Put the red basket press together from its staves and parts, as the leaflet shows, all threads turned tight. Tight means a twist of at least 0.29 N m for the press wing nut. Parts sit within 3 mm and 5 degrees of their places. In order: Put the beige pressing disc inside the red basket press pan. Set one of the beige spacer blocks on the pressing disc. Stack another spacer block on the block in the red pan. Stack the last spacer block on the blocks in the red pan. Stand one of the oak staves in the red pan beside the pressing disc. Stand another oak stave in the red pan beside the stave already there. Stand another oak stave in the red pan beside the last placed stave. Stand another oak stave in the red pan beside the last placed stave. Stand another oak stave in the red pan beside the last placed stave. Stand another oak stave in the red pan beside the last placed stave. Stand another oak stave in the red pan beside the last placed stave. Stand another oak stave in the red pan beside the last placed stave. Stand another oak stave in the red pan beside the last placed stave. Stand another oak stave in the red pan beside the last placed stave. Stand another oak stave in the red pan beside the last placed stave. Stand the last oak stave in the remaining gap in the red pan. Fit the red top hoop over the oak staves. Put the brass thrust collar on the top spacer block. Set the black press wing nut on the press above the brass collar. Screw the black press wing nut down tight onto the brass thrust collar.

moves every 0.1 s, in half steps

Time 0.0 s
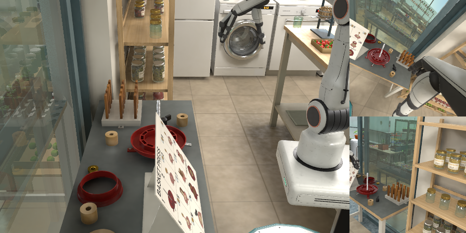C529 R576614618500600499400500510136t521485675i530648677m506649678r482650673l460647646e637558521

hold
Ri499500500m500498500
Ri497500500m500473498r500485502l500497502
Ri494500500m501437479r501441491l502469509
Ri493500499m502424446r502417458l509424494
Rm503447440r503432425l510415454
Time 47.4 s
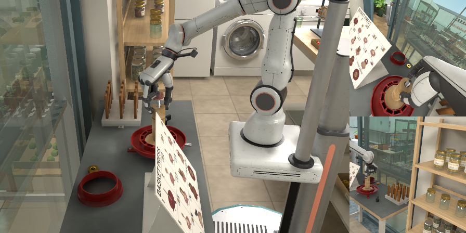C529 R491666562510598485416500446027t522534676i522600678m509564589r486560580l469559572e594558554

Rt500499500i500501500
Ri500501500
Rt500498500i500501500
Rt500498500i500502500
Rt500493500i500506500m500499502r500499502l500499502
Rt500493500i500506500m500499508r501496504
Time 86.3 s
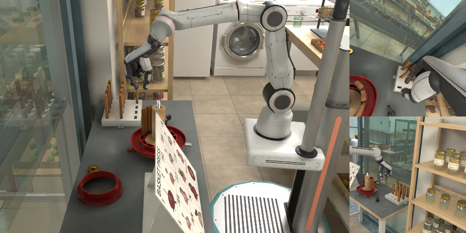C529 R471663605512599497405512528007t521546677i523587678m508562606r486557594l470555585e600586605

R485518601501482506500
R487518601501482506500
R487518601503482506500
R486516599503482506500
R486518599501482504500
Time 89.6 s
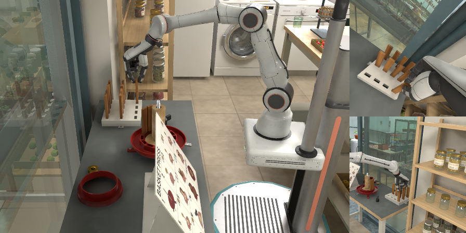C529 R462676654504600500400504496000t521554676i523581678m509562598r486557588l470557579e586592621

R501430496m500500496r500501496l500501497
R501442482m500500496r500501496l500501497
R501460464
R500478435m500500496r499501497l500501497
R499490413
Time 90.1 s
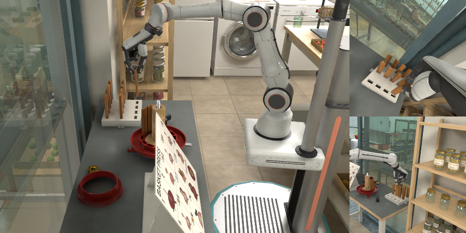C529 R462663646504600500400504496000t521554676i523581678m510562593r486558582l470558574e589590617

R499492399500500502500m500501497r499502498l500501498
R500490391
R500492391m500502498r500502499
R500494391
R500492391498498502500
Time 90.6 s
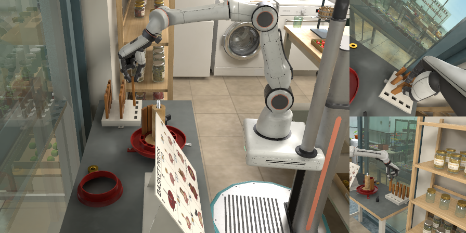C529 R461662617504600501400504496000t521554676i523581678m510564589r486560580l469559572e594587609

R500492393
R500490391498500502500
R498492391
R498492391
R500492391
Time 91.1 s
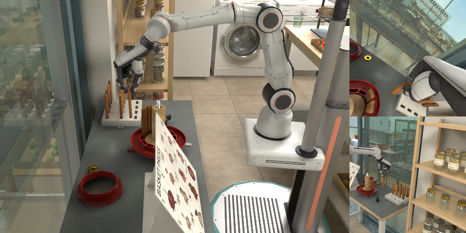C529 R461660587503600501400503496000t521554676i523581678m510564589r486560580l469559572e595587603

R500492393498500502500
R501492397
R505494414496498503500
R516494433
R537494460
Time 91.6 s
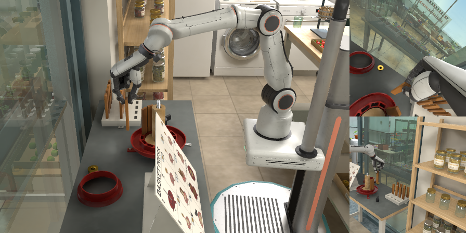C529 R462659561501600500400501496000t521554676i523581678m510564589r486560580l469559572e593588597

R556496482
R561504499
R553512506
R533524507500500500500
R517528504
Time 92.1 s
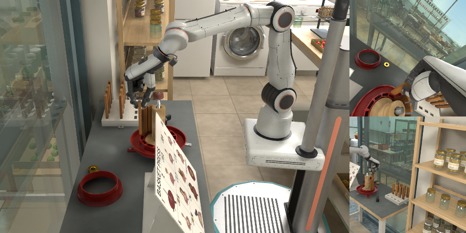C529 R474662559500600500400500496000t521554676i523581678m510564589r486560580l469559572e604585600

R507520503
R502506502
hold
hold
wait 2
R503498504
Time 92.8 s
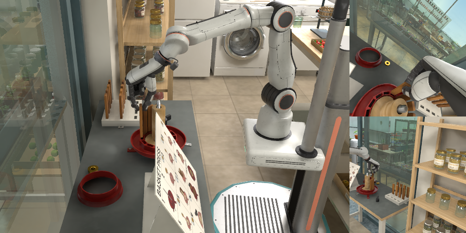C529 R475664559500600500400500496000t521554676i523581678m510564589r486560580l469559572e604585600

R501498506
hold
hold
hold
R504500501500502500500
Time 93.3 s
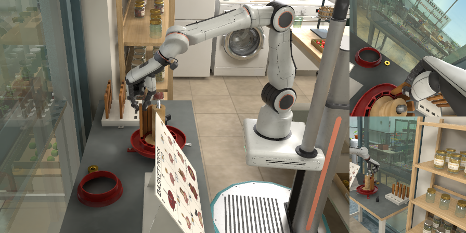C529 R475665560500600500400500496000t521554676i523581678m510564589r486560580l469559572e604585600

R505502503500504500500
R505504505500504500500
R505506507500506500500
R505506505
R505508503
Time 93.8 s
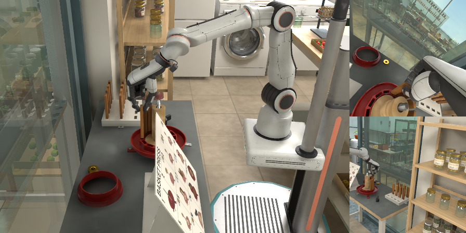C529 R476666561501600500400501500000t521554676i523581678m510564589r486560580l469559572e605585600

R502508502
R502508502
R502510502
R500510502499500496500
R498510502501500490500
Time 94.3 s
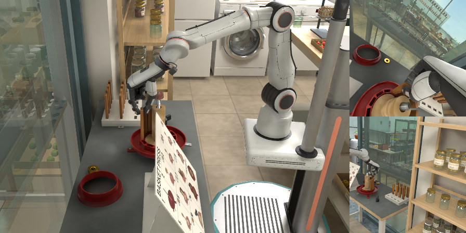C529 R476669561502600500400502500000t521554676i523581678m510564589r486560580l469559572e604585600

R498508502500500488500
R498508500499500490500
R500508502499500490500
R500508502501500490500
R498508502501500490500
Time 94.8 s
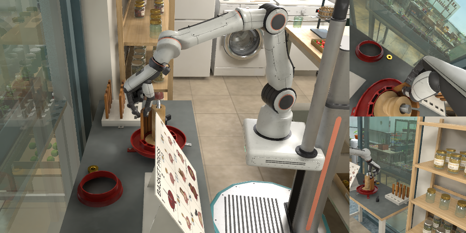C529 R475672561513599500401513500000t521553676i523581678m510564589r486560580l469559572e598586598

R498506502499500490500
hold
hold
R504500501
hold
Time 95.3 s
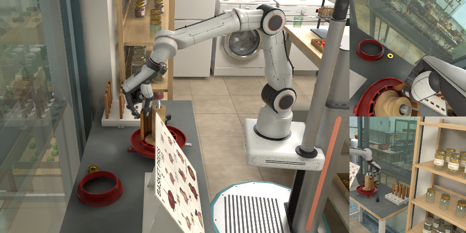C529 R475673561516599499401516500000t521553676i523581678m510564589r486560580l469559572e595587598

Rt500506498i501494498r500501499
R502500502t500501500i500499500r500500499
R500500502t500499500i500501500r500499500
Rt500499500i500502500r500499500
Rt500499500i499502500
Rt500498500i499503500r500501500
Rt500498500
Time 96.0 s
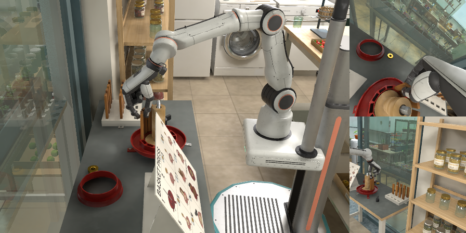C529 R475673561516599500401516500002t521550677i522583678m510564589r486560580l469559572e595587598

Rt501497500m500500503r500499502l500499502
Ri500502500m500498507r500498506l500498505
Rm500496508l501497505
R502490502t500499500m499499509r500497505l500499505
R502470502m499500507r500498504l500500504
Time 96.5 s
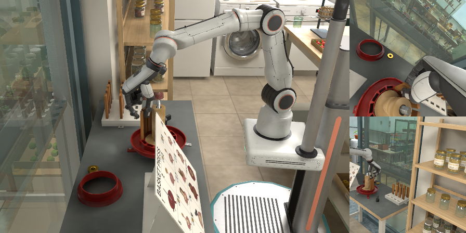C529 R475673561517599500401517500005t522548676i522586678m510561597r486558586l469556577e595587598

R503450504m499501505r500499504l500501504
R499436508m500500503r500500503l501500502
R495440519502500502500m500500503r500500503l501500502
R487460534r500500503l501500502
R479482550500500502500l500500502
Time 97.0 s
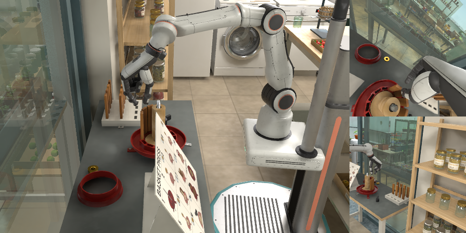C529 R473659565515599500401515500006t521547676i522586678m509561605r486556592l470557582e596587599

R470504567499498504500r499501502l500499502
R463516580499498506500
R460522587l501499501
R461524589501498506500
R461524589501498508500
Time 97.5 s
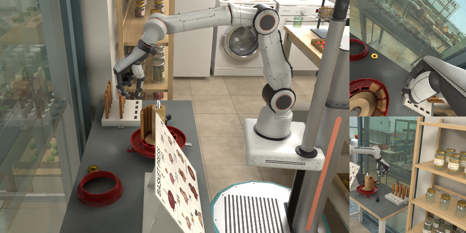C529 R463664586512599500401512498006t521547676i522586678m509561605r486557594l470556585e591588603

R461522589
R459524591501500506500
R462524586501498508500
R467520578499498508500
R471516565
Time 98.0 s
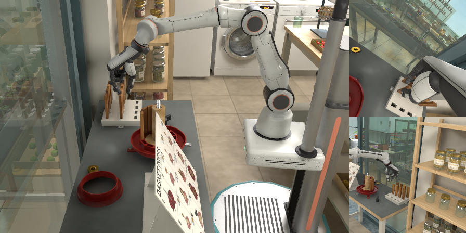C529 R451670609507600500400507496006t521547677i522586678m509561605r486557594l470556585e582592608

R479512550501500504500
R487506532
R496502515
hold
R502498500
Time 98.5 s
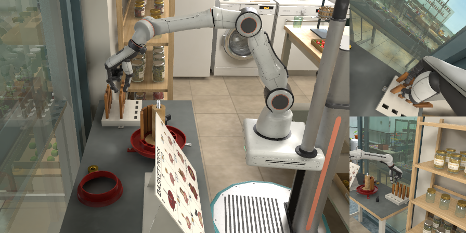C529 R447673616506600500400506496006t521547677i522586678m509561605r486557594l470556585e579594611

R502496500500500502500
hold
hold
R502518500
R502536498t500502500i500499500
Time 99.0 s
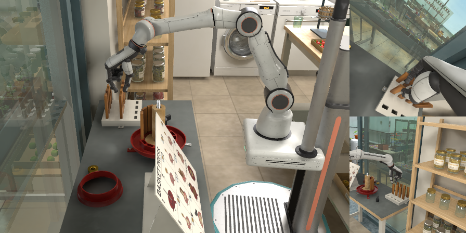C529 R447674616505600500400505496006t521547677i522586678m509561605r486557594l470556585e579594611

R502542498t500505500i500497500
R500534500
R502520502t500504500i500496500
Rt500504500i500496500
Rt500504500
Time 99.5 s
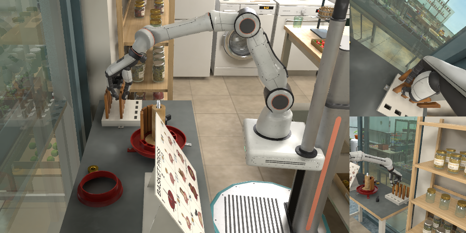C529 R447682616505600500400505496000t522552677i522582678m509561605r486557594l470556585e578594611

Rt500502499i500499499
Rt500505498i501495498m500500498r500500497l500500498
R502494500t501508497i502491497m500500495r500500496l501500496
R502476500t501509497r500500496l501501496
R502454502m500500495r500500496l501501496
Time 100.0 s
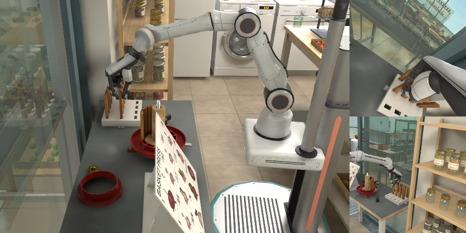C529 R447680616505600500400505496000t522554676i523581678m509562601r486557590l470556581e578594611

R502436502m500500496r500500496l501501496
R504434499m500500496r500501496
R504442489500498500500m500500496r500501496l500501497
R506456475500496500500m500500496r500501496l500501497
R513474452500492500500m500500496r500501496l500501497
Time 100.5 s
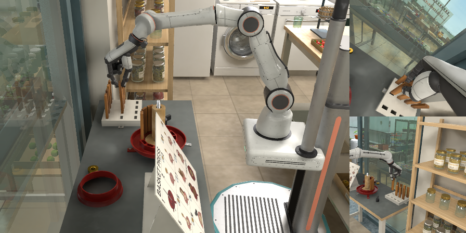C529 R448665613504600500400504495000t522554676i523582678m509562594r486557584l470558576e581593610

R518486431500488502500m500500496r500501497l500501497
R522490416500484502500
R525490407500482500500m500501497r499502498l500501498
R526490401500482500500
R526492401498482500500
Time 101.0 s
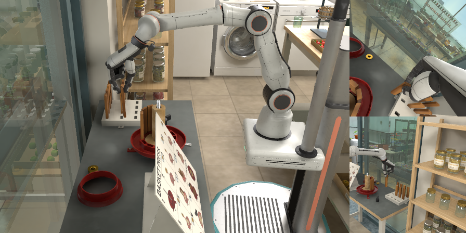C529 R453662590503600501402503480000t522554676i523582678m509563589r486559580l469559572e586590605

R526490401498482502500m500501500r500502499
R526490401498482502500
R526490403496484501500
R524490405496484501500
R524490405498482500500
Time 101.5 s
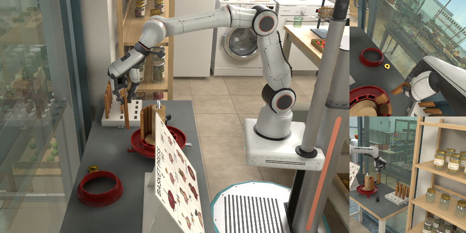C529 R460660563502600501406502465000t522554676i523582678m509564589r486561579l469559572e589589599

R526490415498484500500
R531492435496486501500
R537494460496486501500
R547494489498486500500
R556498510498488500500
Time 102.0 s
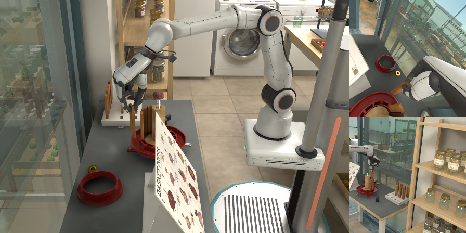C529 R469659548501600501413501452000t522554676i523582678m509564589r486561579l469559572e594587598

R554504520498490500500
R542514522498492500500
R524526515
R513530508
R505520503
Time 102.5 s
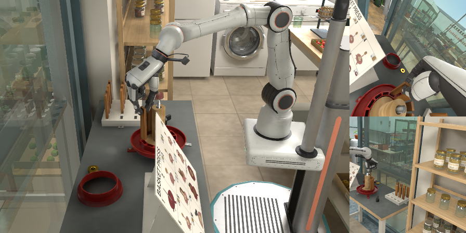C529 R478664551500600500415500447000t522554676i523582678m509564589r486561579l469559572e602585601

R503504504
Rt502507498
hold
hold
R503500504500502500500
